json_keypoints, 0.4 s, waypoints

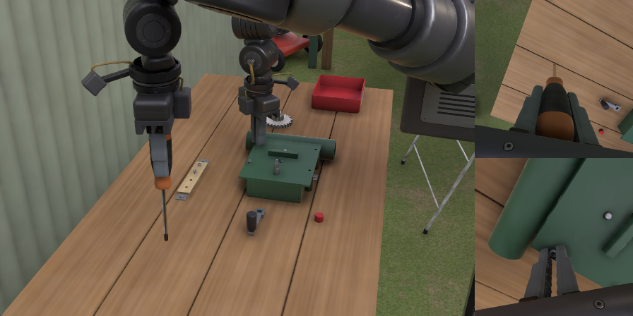R 469 -142 65, 0 0 -100, -77 64 0, 8. L 451 390 293, 0 0 -100, 30 -95 0, 29. Base. Camera 98 1060 721, 29 -82 -49, -94 -33 -1
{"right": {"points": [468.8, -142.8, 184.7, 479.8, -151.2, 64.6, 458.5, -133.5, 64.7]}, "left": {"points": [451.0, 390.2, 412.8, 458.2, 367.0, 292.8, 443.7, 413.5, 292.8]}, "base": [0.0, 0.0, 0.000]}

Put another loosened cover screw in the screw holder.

{"right": {"points": [466.3, -141.5, 185.5, 476.0, -138.9, 65.5, 456.5, -143.4, 65.5]}, "left": {"points": [450.8, 390.5, 413.1, 453.8, 380.8, 293.1, 447.8, 400.2, 293.1]}}
